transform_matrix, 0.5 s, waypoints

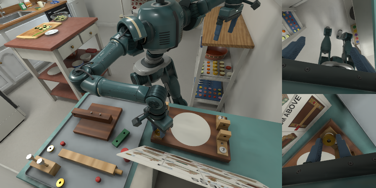R 424 -363 75, 2 1 -100, -100 -7 -2, 34. L 313 163 286, 0 0 -100, 0 -100 0, 110. Base. Camera 663 -563 613, -61 36 -70, 59 80 -10
right matrix: 0.070 -0.997 0.021 0.424 -0.998 -0.069 0.010 -0.363 -0.009 -0.021 -1.000 0.075; gripper: 0.034
left matrix: 1.000 0.001 0.000 0.313 0.001 -1.000 -0.001 0.163 0.000 0.001 -1.000 0.286; gripper: 0.110
base: 0.000 0.000 0.000

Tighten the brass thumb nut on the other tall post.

right gripper: 0.020
